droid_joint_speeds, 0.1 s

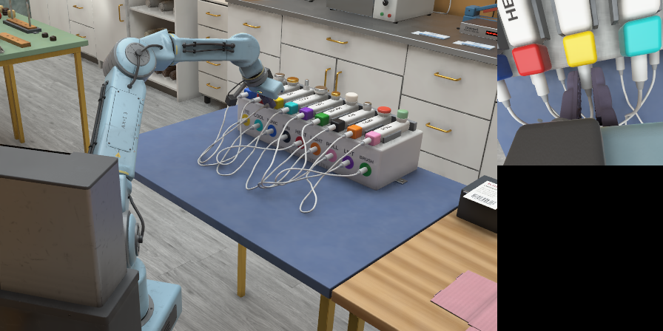R joints -19 47 -63 74 31 60 -26, 708 -182 138, 44 -28 -86, -55 -84 0, 12. Torso joints 344. Camera -834 -489 706, 88 20 -44, 24 -97 2

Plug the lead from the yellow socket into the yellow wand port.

[-0.03, -0.04, -0.01, 0.07, 0.01, -0.04, -0.01, 1.00, 0.000]
